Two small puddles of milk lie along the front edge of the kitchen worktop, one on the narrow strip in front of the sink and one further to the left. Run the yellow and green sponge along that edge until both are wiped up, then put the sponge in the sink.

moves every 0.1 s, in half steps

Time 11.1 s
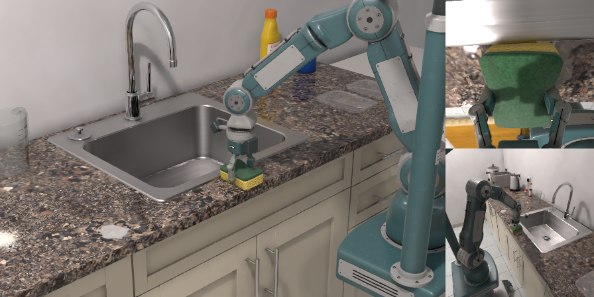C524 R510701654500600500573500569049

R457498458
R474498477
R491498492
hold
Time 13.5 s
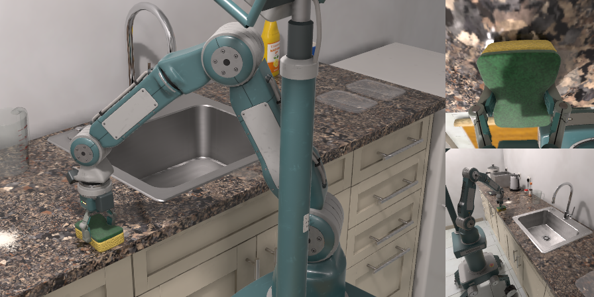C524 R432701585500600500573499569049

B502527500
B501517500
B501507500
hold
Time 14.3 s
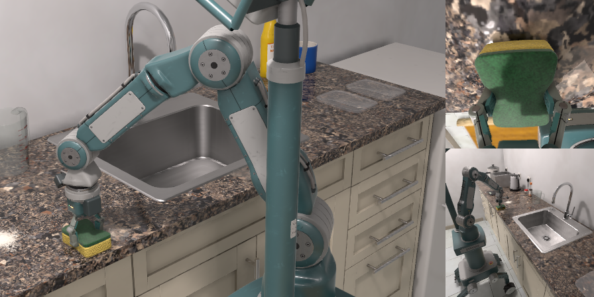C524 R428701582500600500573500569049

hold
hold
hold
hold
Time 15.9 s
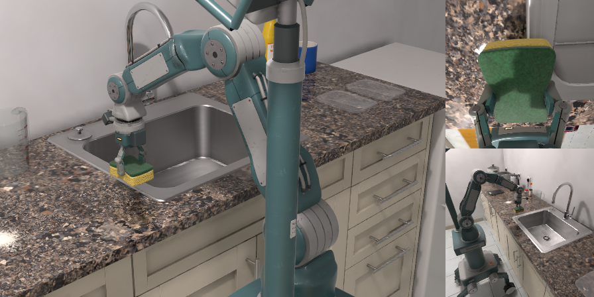C524 R447689643500600500573500569049

R541496623
R539498622501500502500
R539512617
R535530610
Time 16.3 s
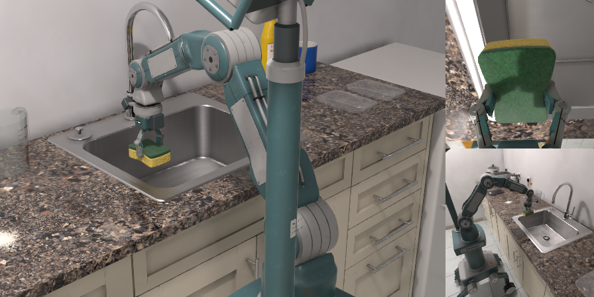C524 R455691669500600499573501569049

R529558589
R523586566
R515602539
R509608521
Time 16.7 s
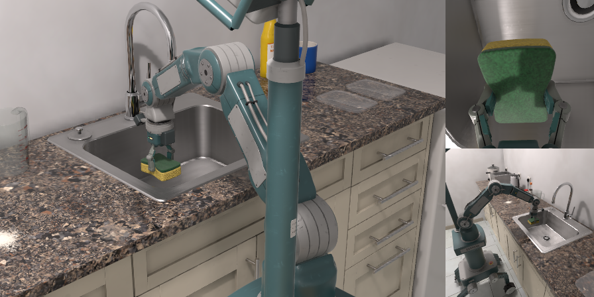C524 R459710682500600499573500569049

R506610511
R506608508
R506600508
R505590506
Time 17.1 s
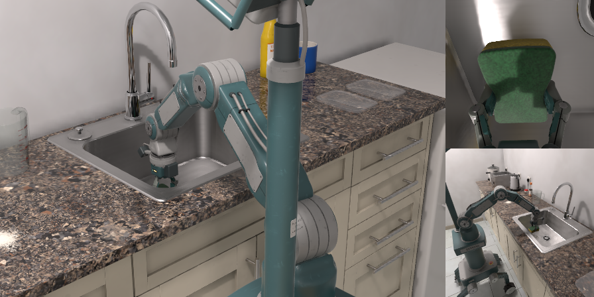C524 R460734685500600500573500569049

R504568502
R503544500
R502518499
R502504499
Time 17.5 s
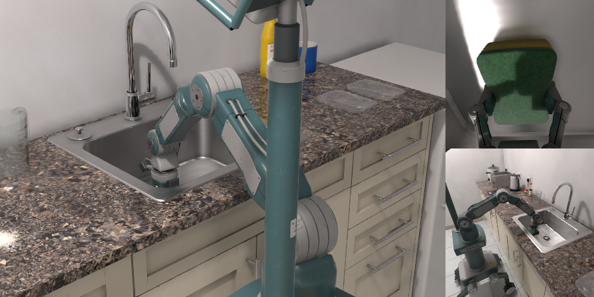C524 R461742685500600500573500569049

hold
hold
R500498497500500500521
hold
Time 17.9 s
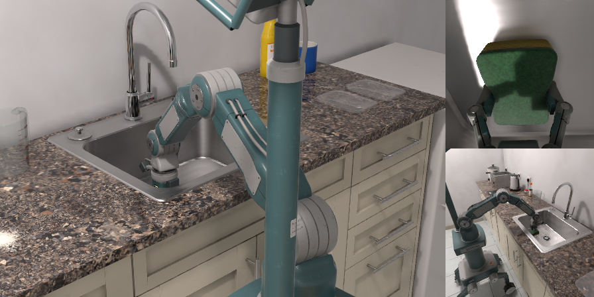C524 R461742685500600500573500569051

hold
hold
R500492500
R500474500
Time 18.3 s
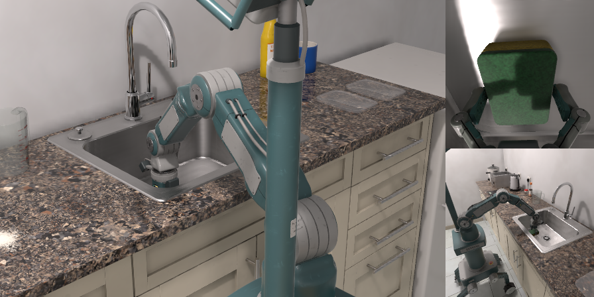C524 R460742685500600500573500569070

R502454499
R502428499
R501406502
R500394500
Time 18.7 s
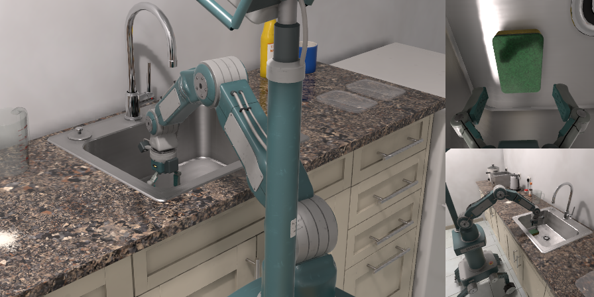C524 R460725685500600500573500569070

R502392499
R505392493
R513394487
R521400478
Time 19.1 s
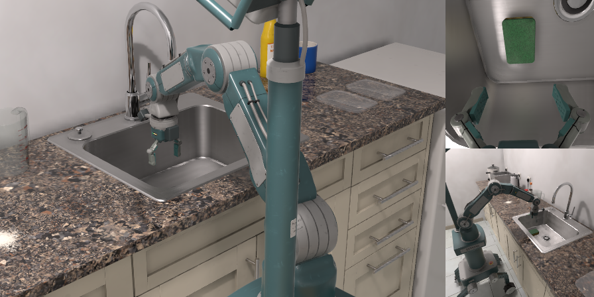C524 R462705683500600500573500569070

R528410471
R526430472
R521452478
R513476487
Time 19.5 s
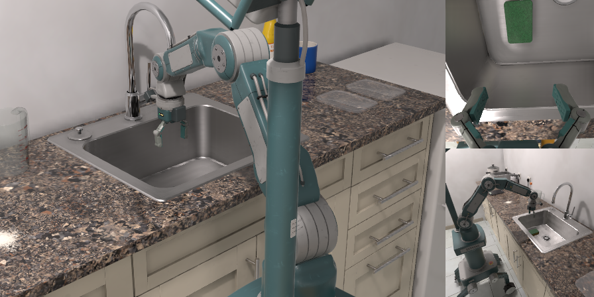C524 R467689678500600500573500569070

hold
hold
hold
hold
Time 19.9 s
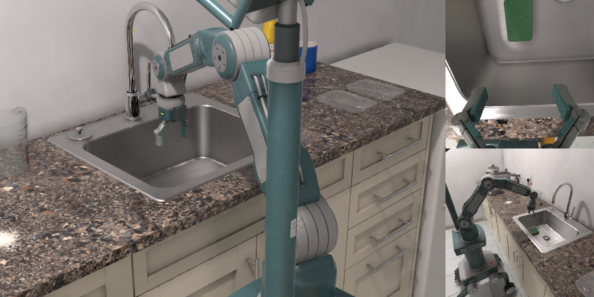C524 R467689678500600500573500569070

hold
hold
hold
hold
